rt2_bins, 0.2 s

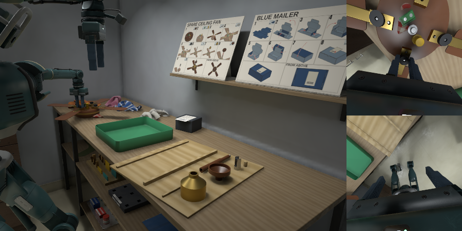R 405 -99 423, 0 0 -100, 0 -100 0, 110. L 98 781 95, 0 0 -100, 96 -27 0, 26. Base. Camera 564 -901 477, 9 96 -26, 100 -10 1

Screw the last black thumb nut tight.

0 128 128 128 128 128 128 0 128 128 128 128 128 128 164 128 128 128
